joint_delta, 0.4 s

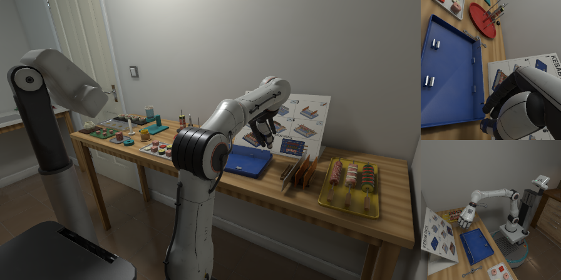R joints 5 8 81 5 69 -90, 683 18 108, 25 -22 -94, 61 79 -2, 10, tips 21 51 177, 30 82 178, 6 82 178, -18 82 173, -39 85 155. Torso joints 228. Base. Camera -237 -270 529, 79 49 -38, 50 -86 -7

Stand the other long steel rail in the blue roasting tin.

R622580391506800053499t500500500i500500500m500500500r500500500l500500500 B500500500
